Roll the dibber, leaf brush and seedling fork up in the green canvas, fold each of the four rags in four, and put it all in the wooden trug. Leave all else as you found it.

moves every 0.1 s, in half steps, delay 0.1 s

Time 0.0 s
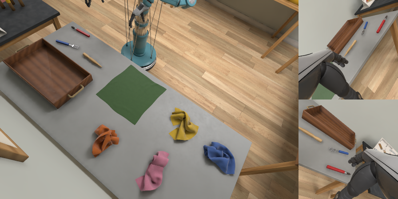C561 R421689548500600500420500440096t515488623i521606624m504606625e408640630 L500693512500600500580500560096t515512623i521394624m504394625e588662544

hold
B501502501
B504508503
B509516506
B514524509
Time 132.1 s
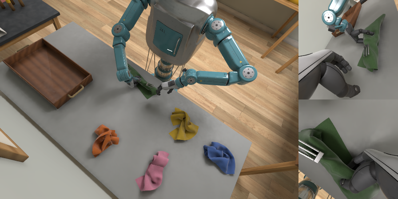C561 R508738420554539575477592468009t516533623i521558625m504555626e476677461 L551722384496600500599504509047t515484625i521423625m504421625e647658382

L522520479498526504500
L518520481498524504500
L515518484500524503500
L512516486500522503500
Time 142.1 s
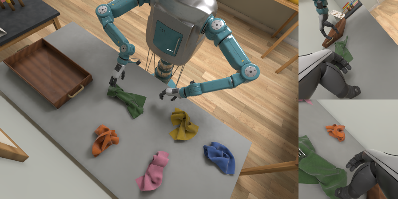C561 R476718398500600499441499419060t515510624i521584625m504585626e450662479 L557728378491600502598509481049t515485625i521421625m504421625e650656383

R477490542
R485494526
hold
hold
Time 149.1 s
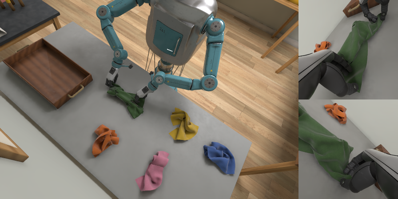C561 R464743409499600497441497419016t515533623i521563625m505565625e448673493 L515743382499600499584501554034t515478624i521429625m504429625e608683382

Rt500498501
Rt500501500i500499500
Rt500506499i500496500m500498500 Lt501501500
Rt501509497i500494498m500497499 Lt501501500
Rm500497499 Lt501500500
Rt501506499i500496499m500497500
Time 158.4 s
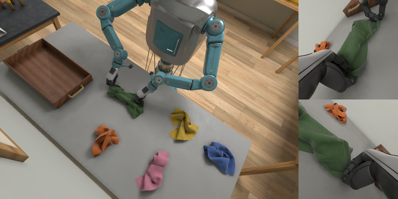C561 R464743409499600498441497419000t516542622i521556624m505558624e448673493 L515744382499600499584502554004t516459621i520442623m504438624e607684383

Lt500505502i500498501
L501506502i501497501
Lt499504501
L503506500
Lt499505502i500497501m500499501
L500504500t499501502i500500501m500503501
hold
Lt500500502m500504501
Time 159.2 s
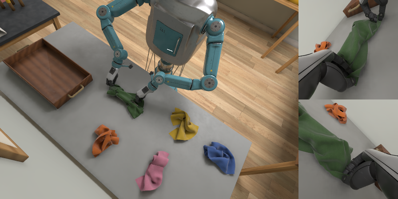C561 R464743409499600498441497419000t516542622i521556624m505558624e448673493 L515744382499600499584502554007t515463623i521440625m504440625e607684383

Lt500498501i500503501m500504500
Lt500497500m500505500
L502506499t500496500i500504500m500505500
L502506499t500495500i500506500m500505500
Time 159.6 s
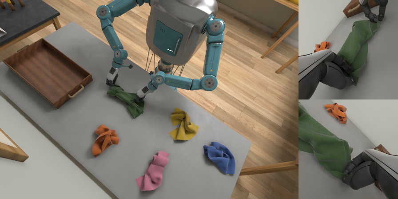C561 R464743410499600498441497419000t516542622i521556624m505558624e448673493 L515743383499600499584501554002t515461625i521443626m504445625e607684383

L502504499t500495500i500506500m500505500
Lt500493500i500506500m500505500
Lt500494499i500508498m500506499
Lt500493498i499506498m500503499
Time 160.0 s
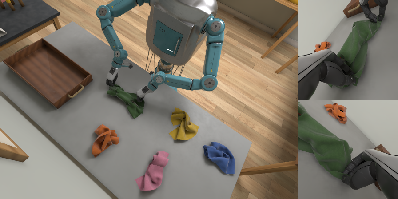C561 R464743409499600498441497419000t516542622i521556624m505558624e448673493 L515743382499600499584502554000t515460626i522446627m504449627e607683382

L502504499t501484495i499512496m500507497
Lt502478492i498515494m500509496
Lt502477492i498516494
Lm501508496
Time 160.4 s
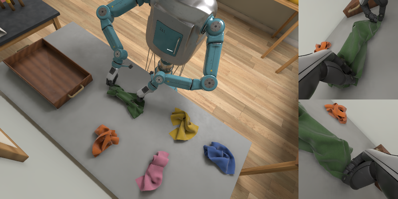C561 R464743409499600498441497419000t516542622i521556624m505558624e448673493 L515743382499600499584501554000t515460626i522448626m503451626e607683382

L502504499
L502506499
hold
hold
L502504499
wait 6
R504494505 L508498504
R508488511 L513492508
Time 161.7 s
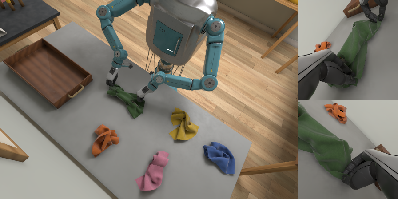C561 R464743410499600498441497419000t516542622i521556624m505557624e448673493 L515743382499600499584502554000t514460626i521449626m503451626e607684383

R513484518 L518486511
R514484522 L521484514
R516488525 L523488518500496500500
R519494526 L523492518500492500500
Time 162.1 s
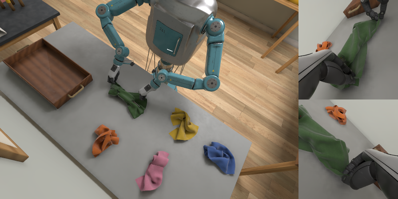C561 R467740413499600498441497419000t516542622i521556624m505557624e447672496 L519740385499600499584501554000t514460626i521449626m503451626e611683382

R522496529 L524496519500490500500
R523498530 L524498519500490500500
R522498529 L523498520502490499500
R520500527e497498510 L522498519502492499500
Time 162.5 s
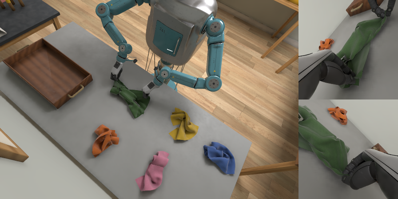C561 R472739419499600497441497419000t516542622i521556624m505557624e446673499 L524740389499600499580502560000t514460626i521449626m503451626e614684383

R516500525 L518498517500492500500
R516498521 L515500514500494500500
R510500513 L509502508
hold
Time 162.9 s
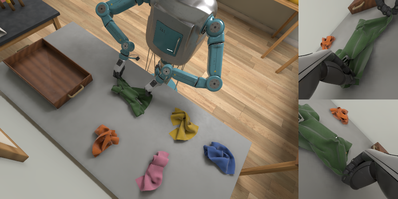C561 R475739424499600498441497419000t516542622i521556624m505557624e446673501 L527739392499600499577501564000t514460626i521449626m503451626e617686385

L500500500
hold
hold
hold
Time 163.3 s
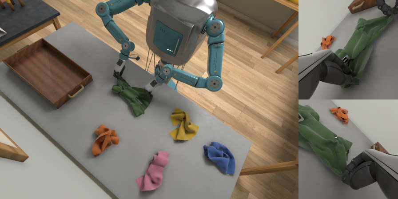C561 R475739424499600498441497419000t516542622i521556624m505557624e446673501 L528739392499600499577501564000t514460626i521449626m503451626e617686385

hold
R508500511 L506500508500498500500
R517500522 L514500515500496500500
R523500530 L520500520500494500500
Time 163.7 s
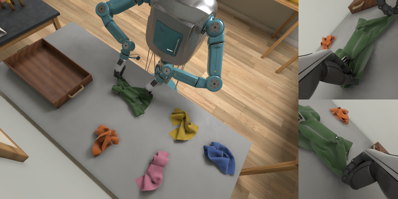C561 R476739426499600498441497419000t516542622i521556624m505557624e446673502 L528739393499600499576501565000t514460626i521449626m503451626e617686385

R524500532 L522500523498494501500e511504504
R524500532 L524500525498494501500
R526500535 L525498524500492500500
R529498538e500504510 L528498527500492500500
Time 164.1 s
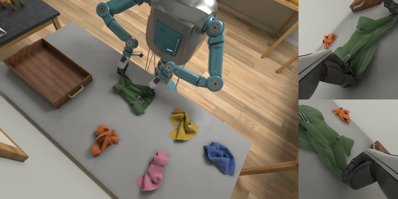C561 R481739432499600498441497419000t516542622i521556624m505557624e446675505 L533739398498600499573502568000t514460626i521449626m503451626e619687386

R530496540 L529496528499492498500
R531494542 L531492532499492498500
R532490546 L534488535500492500500
R528480541 L532480529500490500500
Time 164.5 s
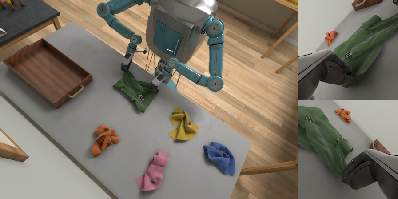C561 R487738441499600497441497419000t516542622i521556624m505557624e446676507 L539738404499600498569502572000t514460626i521449626m503451626e622689388

R520470530 L524470519500490500500
R506460511 L512458503502490499500
R492452493e487474490 L502452486502492499500e488484484
R483444480 L494446472500492500500e483476478
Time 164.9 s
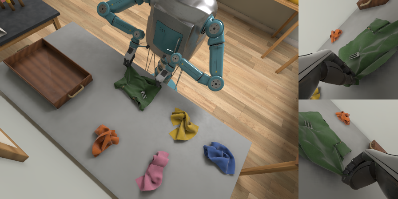C561 R490731446499600497441497419000t516542622i521556624m505557624e446676510 L543731407499600499564502577000t514460626i521449626m503451626e623690389

R478442471 L491444464499492498500
R477448470 L487446462499492498500
R474456469 L484454462500494500500
R473464468 L483464460
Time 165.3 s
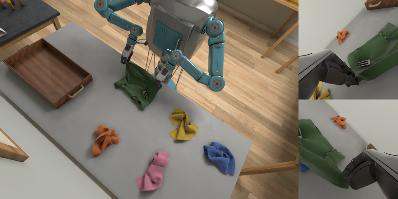C561 R486720440499600498441497419000t516542622i521556624m505557624e443669507 L541720400499600498560502580000t514460626i521449626m503451626e620686385

R473470468 L481470462
R474474465 L478474461
R472476466 L478476461
R471480464 L478480461
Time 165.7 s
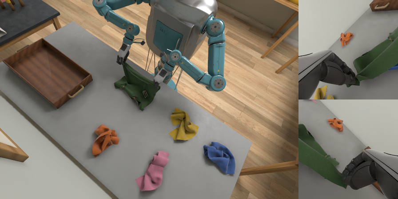C561 R480714433499600498441498419000t516542622i521556624m505557624e442665505 L537714392499600498559502581000t514460626i521449626m503451626e618682382

R472484463e496480488 L477482460
R474488465 L478488461
R473490468 L478490464e490484490
R476492471 L479492468
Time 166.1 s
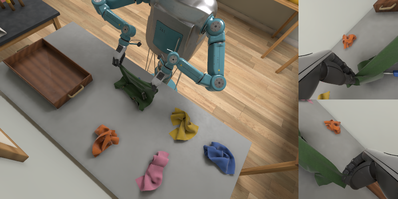C561 R475710426499600498441498419000t516542622i521556624m505557624e441661502 L533710384499600499559502581000t514460626i521449626m503451626e616679380

R478494474 L481494472
R486496485 L488498481
R495498494
hold
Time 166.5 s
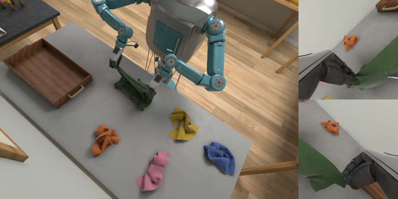C561 R471709421499600498441498419000t516542622i521556624m505557624e441660501 L529709379499600498559502581000t514460626i521449626m503451626e614677379

hold
R498502501
hold
hold
hold
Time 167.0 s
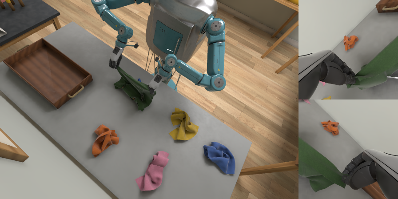C561 R471709421499600498441497419000t516542622i521556624m505557624e441660501 L529709379499600498559502581000t514460626i521449626m503451626e614677379

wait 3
R493494490 L493494488
R484488479 L486488475
R477486470498500501500 L482486469498500501500
R474488469 L479488466
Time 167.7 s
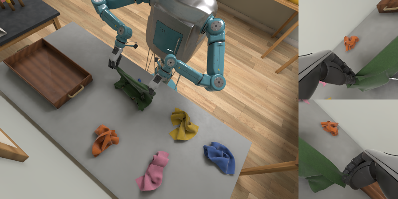C561 R470708419499600498441498419000t516542622i521556624m505557624e441660500 L528708377499600498559502581000t514460626i521449626m503451626e613676378

R473490468498500501500 L477490462497500502500
R471492464498500501500 L474490459
R470494460 L473492458
R467496460498500504500e503490480 L472496456498500501500
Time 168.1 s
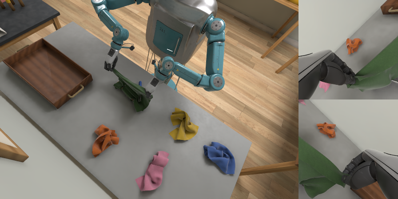C561 R464706412498600497441496419000t516542622i521556624m505557624e442659497 L523706369498600497559504581000t514460626i521449626m503451626e610675377

R466500458 L471500454496500501500
R466506458497500502500 L470504453
R465514456497500502500t500506498 L468514454495498504500e479494498
R465524456497500502500 L468522454
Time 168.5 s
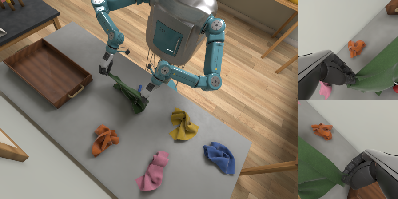C561 R458706403497600496441495419000t516542622i521556624m505557624e443658492 L517706360497600496559505580000t514460626i521449626m503451626e605674377

R465532456495500504500 L468530451495500504500
R465538456 L470538453
R466544458497500502500 L469544456496500501500
R467546460497500502500 L470544457495500504500
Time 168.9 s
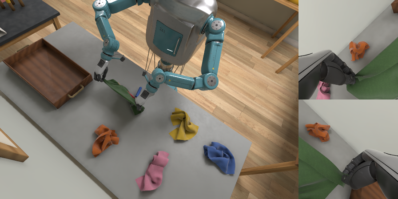C561 R451712394495600494441492419000t516543622i521556624m505557624e446661487 L510712351495600494559508581000t514460626i521449626m503451626e600674378

R470544463495500504500 L473544460
R472542466e518514474 L477542462497500502500
R474540469497500502500e520512473 L478542467496500501500
R476540471497502502500e521514474 L482542469496500501500
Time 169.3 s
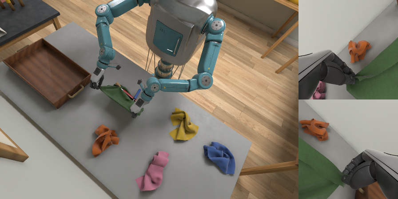C561 R445721386494599492442490419000t516543622i521556624m505557624e450664481 L504721343494599492559510580000t514460626i521449626m503451626e594676380

R479542476 L483540470
R480542477497500502500 L482540473497500502500
R480540480 L485538476
R482536483497500502500 L487538480497498502500
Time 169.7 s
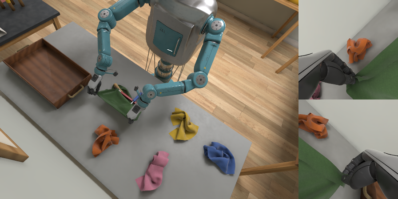C561 R441729380493599490441488420000t516543622i521556624m505557624e454668476 L500729337493599491559512580000t514460626i521449626m503451626e588678382

R486534485 L490534483
R488530487 L492530483
R491520492 L497518490497500500500
hold
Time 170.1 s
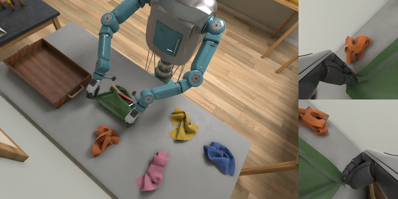C561 R438736376492599489442487420000t516543622i521556624m505557624e459671472 L497736333492599490558513580000t514460626i521449626m503451626e583679385

L502502499
hold
hold
hold
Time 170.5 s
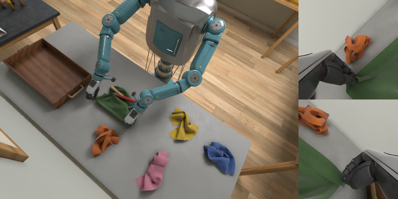C561 R438737376492599489442486420000t516543622i521556624m505557624e460671471 L497737333492599489558514580000t514460626i521449626m503451626e582679386

hold
hold
R500502503
R501506504 L500506500
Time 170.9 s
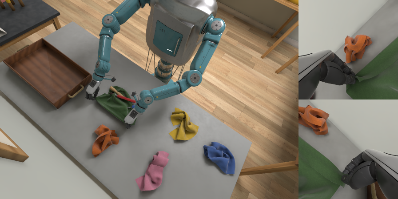C561 R438737376492599489442486420000t516543622i521556624m505557624e460671471 L497737333492599489558514580000t514460626i521449626m503451626e582679386

R504510505 L497512502
R504514505 L494514505
R505512504 L492512503
R504508502 L496508501
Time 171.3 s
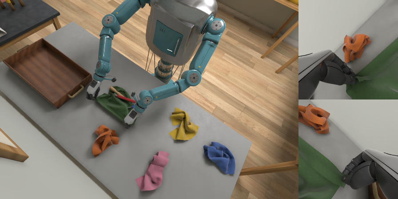C561 R439739377492599489441486420000t516543622i521556624m505557624e460672471 L496739333492599489558514580000t514460626i521449626m503451626e581679387

hold
R500500500
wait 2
Lt502481494i499511496m501505497
Lt501496498i500498499m501493499
Lt501514499i500483501m501483500
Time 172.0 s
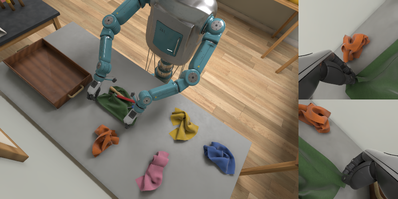C561 R439740377492599489441486420000t516543622i521556624m505557624e460673471 L496740334492599488558514580000t514460626i522449626m503451626e580680387

Lt501520499i500476501m501480500
Lt501522498i499477498m500484499
Lt500513499i499488498m500488499
Lt500505499
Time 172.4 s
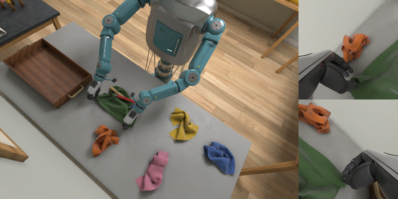C561 R439740377492599489441486420000t516543622i521556624m505557624e460673471 L496740333492599488558514580031t515476625i522429627m504432626e580680387

hold
hold
hold
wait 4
L500498503
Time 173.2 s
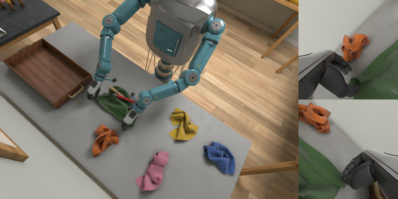C561 R439740377492599489441486420000t516543622i521556624m505557624e460673471 L496740333492599488558514580041t515481624i521425625m504425625e580680387

hold
L500498500
L500496500
L500494500t500502500i500498500m500498500
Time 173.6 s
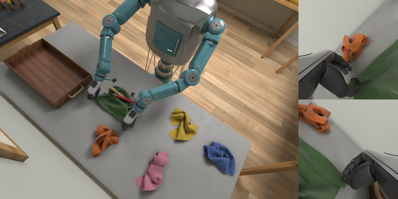C561 R439740377492599489441486420000t516543622i521556624m505557624e460673471 L496739334492599488558514580041t515481624i521425625m504425625e580680387

L501492502
L504474505503500498500
L507440510508500497500e519474476
L509426518508500497500
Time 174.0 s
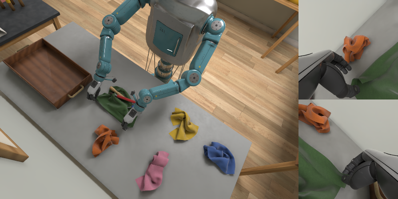C561 R439740377492599489441486420000t516543622i521556624m505557624e460673471 L496735335493599490558512580044t515483624i521423625m504423625e581679386

L513444528506496495500
L512470539506490495500
L506482545506486495500
L504490555505484496500
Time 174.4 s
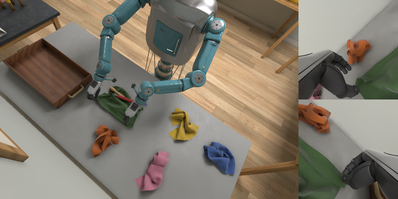C561 R439740377492599489441486420000t516543622i521556624m505557624e461672471 L499725341496600494555507583045t515483624i521423625m504423625e585676382

L501494564505486496500
L498496571506486498500
L495496574506486498500
L495498574503488498500
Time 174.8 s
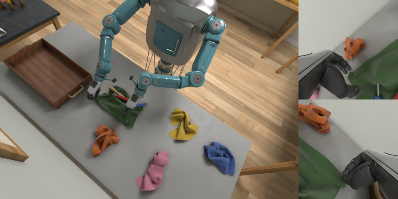C561 R439740377492599489441486420000t516543622i521556624m505557624e461672471 L499723355497600497545503589045t515483624i521423625m504423625e585678384

L495500574503490498500e482508513
L494498569503490498500
L495498566503490498500
L496500551503494498500
